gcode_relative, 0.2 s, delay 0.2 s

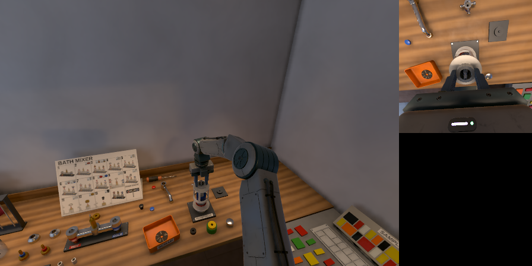R 693 12 201, 0 1 -100, 13 -99 -1, 42. Base. Camera 14 135 839, 88 -15 -45, -16 -99 0

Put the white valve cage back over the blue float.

G91 G1 X-0.2 Y0.1 Z-18.3 A0.0 B0.0 C0.0 S32.6
